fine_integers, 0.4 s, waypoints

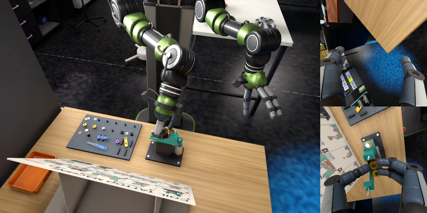R 542 101 991, 4 -1 -100, -96 28 -4, 12, tips 0 -15 130, 12 14 131, -12 14 130. L 413 404 1008, 61 33 -72, -63 -34 -69, 126, tips 0 75 145, 12 -74 147, -12 -74 147. Base. Camera 952 165 1533, -68 -13 -72, -20 98 1
54231,10130,99123,-18753,24940,-477,1248,0,-1534,12959,1152,1430,13061,-1151,1418,13015,41285,40397,100833,-20920,12434,-5003,12610,0,7518,14543,1152,-7405,14655,-1152,-7405,14655,0,0,0

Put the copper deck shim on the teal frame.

54226,9962,101213,-18702,24987,-479,1278,0,-1551,12970,1151,1419,13049,-1152,1431,13008,41284,40386,100836,-20915,12436,-4995,12610,0,7519,14543,1151,-7410,14652,-1151,-7410,14652,-2,-2,1
